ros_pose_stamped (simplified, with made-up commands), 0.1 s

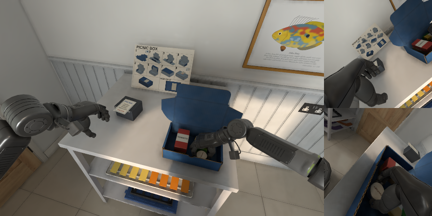R 471 -126 888, 0 0 -100, 18 98 0, 35, tips 15 18 124, 23 69 126, 6 68 125, -10 43 55, -22 42 51. L 419 262 1094, 20 -7 -98, -93 30 -21, 54, tips 15 -12 124, 21 -81 125, 4 -81 125, -12 -82 121, -28 -84 109. Base. Head 6 41. Camera 76 9 1491, 76 7 -65, 10 -100 0
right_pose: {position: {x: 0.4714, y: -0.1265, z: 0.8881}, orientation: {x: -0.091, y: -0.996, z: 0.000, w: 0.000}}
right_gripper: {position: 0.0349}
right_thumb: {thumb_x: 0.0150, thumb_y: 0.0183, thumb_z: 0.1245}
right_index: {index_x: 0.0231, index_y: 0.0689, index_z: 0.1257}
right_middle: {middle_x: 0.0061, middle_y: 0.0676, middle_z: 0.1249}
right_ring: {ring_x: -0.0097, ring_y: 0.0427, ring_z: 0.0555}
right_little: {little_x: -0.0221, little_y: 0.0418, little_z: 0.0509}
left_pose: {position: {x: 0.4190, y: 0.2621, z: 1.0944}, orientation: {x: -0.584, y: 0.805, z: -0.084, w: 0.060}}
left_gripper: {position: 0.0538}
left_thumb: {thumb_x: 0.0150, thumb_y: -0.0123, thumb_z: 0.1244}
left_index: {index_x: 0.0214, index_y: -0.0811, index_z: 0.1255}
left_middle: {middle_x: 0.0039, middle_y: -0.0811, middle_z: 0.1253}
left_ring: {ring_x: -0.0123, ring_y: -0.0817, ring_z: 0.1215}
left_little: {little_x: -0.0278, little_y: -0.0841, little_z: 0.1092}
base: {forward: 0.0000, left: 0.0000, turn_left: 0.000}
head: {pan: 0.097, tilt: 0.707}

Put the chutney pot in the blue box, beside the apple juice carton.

right_pose: {position: {x: 0.4715, y: -0.1271, z: 0.8860}, orientation: {x: -0.091, y: -0.996, z: 0.000, w: -0.001}}
right_gripper: {position: 0.0194}
right_thumb: {thumb_x: 0.0158, thumb_y: 0.0314, thumb_z: 0.1225}
right_index: {index_x: 0.0223, index_y: 0.0625, index_z: 0.1244}
right_middle: {middle_x: 0.0060, middle_y: 0.0613, middle_z: 0.1228}
right_ring: {ring_x: -0.0099, ring_y: 0.0421, ring_z: 0.0557}
right_little: {little_x: -0.0218, little_y: 0.0418, little_z: 0.0509}
left_pose: {position: {x: 0.4191, y: 0.2621, z: 1.0944}, orientation: {x: -0.584, y: 0.805, z: -0.084, w: 0.060}}
left_gripper: {position: 0.0541}
left_thumb: {thumb_x: 0.0151, thumb_y: -0.0124, thumb_z: 0.1244}
left_index: {index_x: 0.0213, index_y: -0.0812, index_z: 0.1255}
left_middle: {middle_x: 0.0039, middle_y: -0.0812, middle_z: 0.1254}
left_ring: {ring_x: -0.0123, ring_y: -0.0818, ring_z: 0.1215}
base: {forward: 0.0000, left: -0.0001, turn_left: 0.000}
head: {pan: 0.095, tilt: 0.707}
